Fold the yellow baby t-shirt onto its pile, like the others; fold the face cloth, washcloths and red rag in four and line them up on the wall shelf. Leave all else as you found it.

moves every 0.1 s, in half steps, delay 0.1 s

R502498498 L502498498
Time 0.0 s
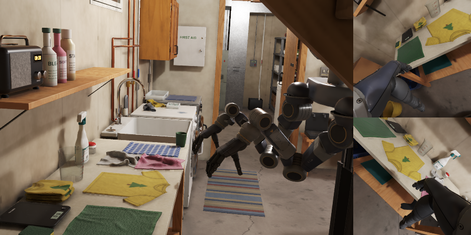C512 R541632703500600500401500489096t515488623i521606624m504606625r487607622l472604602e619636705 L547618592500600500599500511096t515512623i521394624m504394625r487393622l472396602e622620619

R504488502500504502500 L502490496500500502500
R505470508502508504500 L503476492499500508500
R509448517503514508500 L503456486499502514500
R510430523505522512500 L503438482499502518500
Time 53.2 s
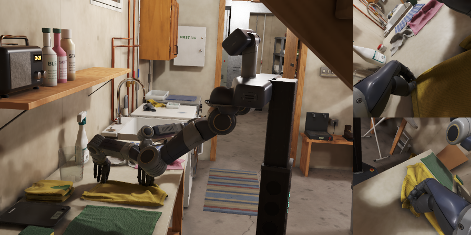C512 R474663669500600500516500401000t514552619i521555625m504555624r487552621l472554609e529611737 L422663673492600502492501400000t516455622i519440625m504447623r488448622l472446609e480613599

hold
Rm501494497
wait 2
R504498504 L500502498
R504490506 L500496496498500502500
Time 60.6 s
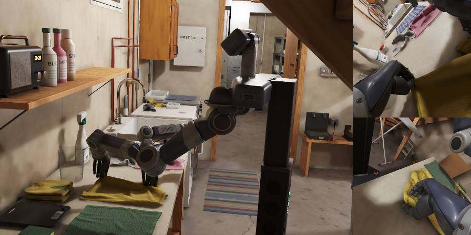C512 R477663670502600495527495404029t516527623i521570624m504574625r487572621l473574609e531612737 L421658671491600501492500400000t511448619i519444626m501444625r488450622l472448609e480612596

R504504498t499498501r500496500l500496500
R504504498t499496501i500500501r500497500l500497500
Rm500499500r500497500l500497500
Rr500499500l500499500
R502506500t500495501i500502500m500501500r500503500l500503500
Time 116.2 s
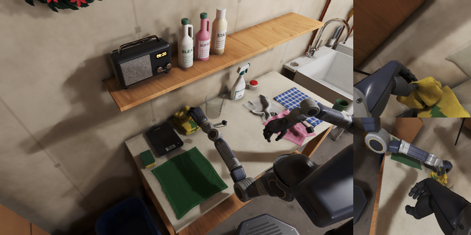C546 R616725422500600500400500498026t515526624i521567625m504567625r487568622l472570609e713703422 L515729480458558570530581450000t515460624i522447626m503448626r488453622l472451609e570736358

L506512487
L502504491
L501500496
hold
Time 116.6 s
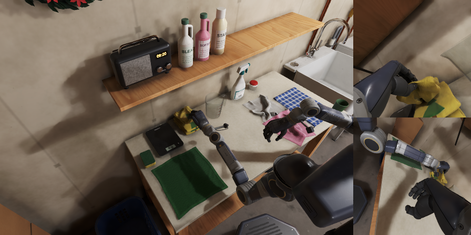C546 R616725422500600500400500498026t515526624i521567625m504567625r487568622l472570609e713703422 L516732477459559569530581449000t515460624i522447626m503448626r488453622l472451609e572737356

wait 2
L503502494
L505508491
L508516488499500499500
L508522485
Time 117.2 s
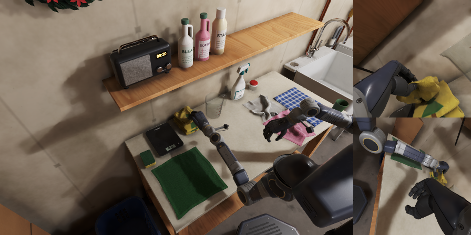C546 R616725422500600500400500498026t515526624i521567625m504567625r487568622l472570609e713703422 L517733476459559569530581449000t515460624i522447626m503448626r488453622l472451609e573737355

L508522483499498499500
L509524484497498497500
L508524485
L508526485496500499500
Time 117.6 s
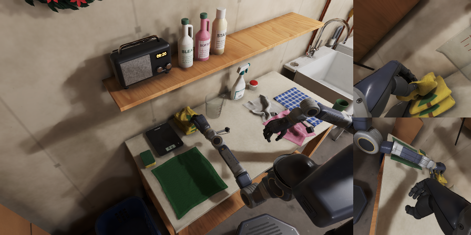C546 R616725422500600500400500498026t515526624i521567625m504567625r487568622l472570609e713703422 L519738473459561568532579448000t515460624i522447626m503448626r488453622l472451609e576739353

L509526487
L505522488497500497500
L507522493497500497500
L504514493
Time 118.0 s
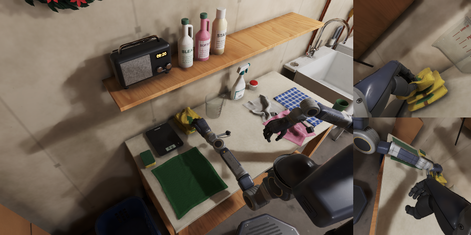C546 R616725422500600500400500498026t515526624i521567625m504567625r487568622l472570609e713703422 L520744471460563567533578446000t515460624i522447626m503448626r488453622l472451609e578739351

L503506494499500499500
hold
hold
hold
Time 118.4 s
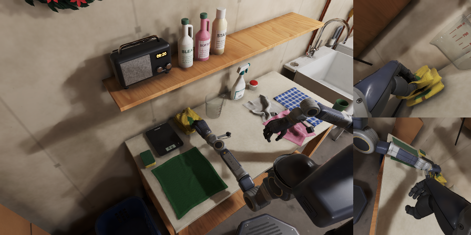C546 R616725422500600500400500498026t515526624i521567625m504567625r487568622l472570609e713703422 L521746470460564566534577445000t515460624i522447626m503448626r488453622l472451609e579740350

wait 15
L499500501
L496502504500502500500t504467483i497521490
Lt503477489i498513494m501505496r499495500l499496500
L497500500t501496497i499496499m501494498r500490500l499490501
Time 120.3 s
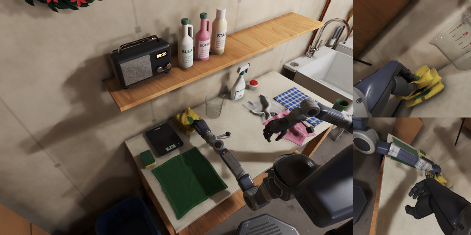C546 R616725422500600500400500498026t515526624i521567625m504567625r487568622l472570609e713703422 L520747471461564566533577445000t515460624i522447626m503448626r488453622l472451609e579739351

Lt500511500i499491499m500486500r500478502l500484500
Lt500514501i499486500m500487500r500485501
Lt500515501i499488499m500490500r500492499l501494499
Lt500506501i500494500m500497500r500498499l501494500
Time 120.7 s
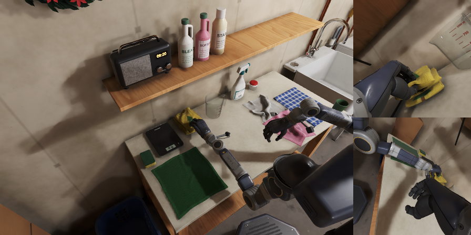C546 R616725422500600500400500498026t515526624i521567625m504567625r487568622l472570609e713703422 L520747471461564566533577445015t515468624i521439625m504436625r487435623l472437610e578739351

Lt500501500i500499500
Lm500501500l500497500
Li500501500m500501500
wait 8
L505496488
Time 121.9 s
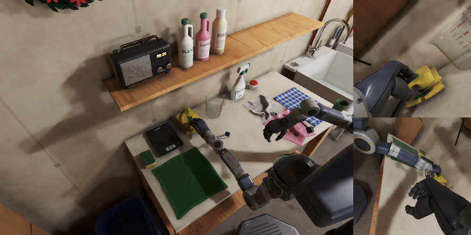C546 R616725422500600500400500498026t515526624i521567625m504567625r487568622l472570609e713703422 L520747471461564566533577445025t515473624i521433625m504433625r487433622l472431609e578739351

L513492477497498500500
L519488464494498497500
L522484458491500495500
L519472461485500489500
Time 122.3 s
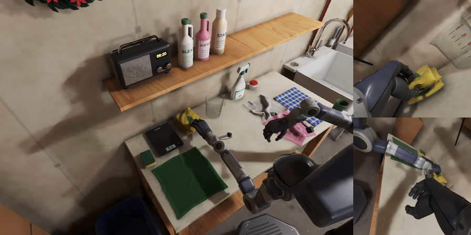C546 R616725422500600500400500498026t515526624i521567625m504567625r487568622l472570609e713703422 L522746468460565565534576444025t515473624i521433625m504433625r487433622l472431609e578740346

L517462467479500487500
L509456475475502486500
L499452486477502484500
L491448492478500486500
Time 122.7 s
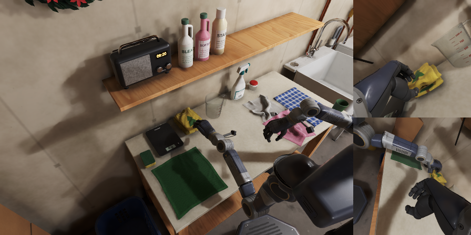C546 R616725422500600500400500498026t515526624i521567625m504567625r487568622l472570609e713703422 L525740460466576556540565436025t515473624i521433625m504433625r487433622l472431609e574740343

L488450492478500486500
L485448492478500486500
L484448491477500487500
L485448489475500486500e442462555
